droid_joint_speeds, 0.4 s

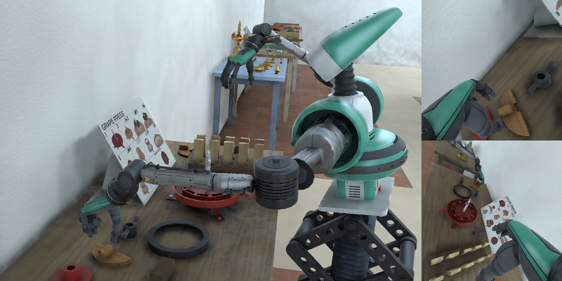R joints 119 64 -78 100 119 -82 -20, 470 -199 349, 1 1 -100, 44 90 1, 96, tips 15 -12 123, 21 106 124, 4 106 125, -13 107 122, -28 104 102. L joints 46 84 -41 80 92 -48 -10, 531 560 80, 1 1 -100, -100 2 -1, 51, tips 15 -14 124, 24 -80 126, 6 -80 125, -10 -41 66, -22 -39 59. Torso joints 214. Base. Camera -142 1408 697, 39 -86 -32, -91 -42 4

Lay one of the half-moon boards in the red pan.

[0.00, 0.00, 0.00, 0.00, 0.00, 0.00, 0.00, 0.00, 0.000, 0.000, 0.000, 0.000, 0.000, 0.000, 0.000, 0.000, 0.000, 0.000, 0.000, 0.000, 0.000, 0.000, 0.000, 0.18, -0.08, -0.16, -0.18, 0.27, -0.10, -0.51, 0.46, 0.000, 0.000, 0.000, 0.000, 0.000, 0.000, 0.000, 0.000, 0.000, 0.000, 0.000, 0.000, 0.000, 0.000, 0.000, 0.002, 0.000, 0.000, 0.000]
